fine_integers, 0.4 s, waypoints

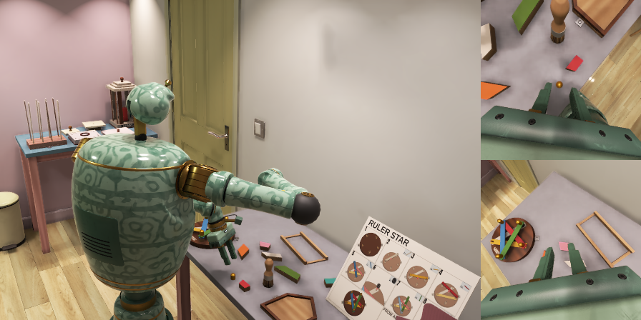R 454 -277 208, 52 28 -81, 46 -89 -1, 28. L 237 -237 83, 1 -40 -92, -100 -2 0, 36. Base. Camera -950 -943 970, 82 46 -34, 50 -87 2
45402,-27668,20804,-27650,-6777,-8973,2784,23659,-23744,8345,20130,-19783,4263,3575,0,0,0

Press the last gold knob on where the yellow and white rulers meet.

45399,-27652,20844,-27672,-6624,-8993,2784,23659,-23744,5545,20125,-19731,4290,3575,0,1,2
